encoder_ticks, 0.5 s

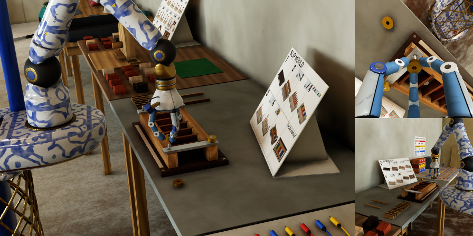R joints 37 24 8 116 -5 41 -134, 413 -203 975, -1 0 -100, -33 94 0, 24, tips 0 -19 147, 17 10 146, -19 10 146. Torso joints 594. Base. Camera 257 -1726 1638, 11 92 -37, 99 -15 -7
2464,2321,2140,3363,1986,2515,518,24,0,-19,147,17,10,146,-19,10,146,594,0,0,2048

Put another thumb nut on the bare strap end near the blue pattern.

2466,2355,2135,3374,1978,2470,520,10,0,-15,145,13,9,144,-13,7,144,594,0,0,2048
